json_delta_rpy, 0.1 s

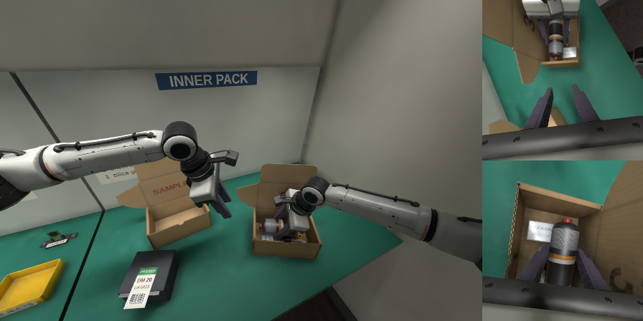R 562 -78 46, 22 26 -94, 97 6 24, 57. L 487 99 213, 24 -26 -94, -96 -18 -20, 41. Base. Camera 159 12 589, 84 11 -53, 13 -99 0

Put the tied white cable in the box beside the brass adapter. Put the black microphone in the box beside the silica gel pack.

{"right": {"position": {"x": 0.2, "y": 0.0, "z": -0.6}, "grip": 0.57}}
